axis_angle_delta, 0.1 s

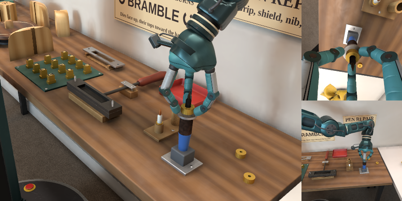R 566 -128 154, 0 0 -100, 79 62 0, 33, tips 0 -25 152, 22 13 152, -22 12 152. Base. Camera 622 -767 507, -18 86 -48, 97 23 5

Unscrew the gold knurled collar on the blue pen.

position: 0.0 0.1 0.0; rotation: 0.28 -0.10 0.95 0.4; gripper: 3.2; thumb: 0.0 0.2 0.0; index: -0.2 -0.1 0.0; middle: 0.2 -0.1 0.0
base: 0.0 0.0 0.0
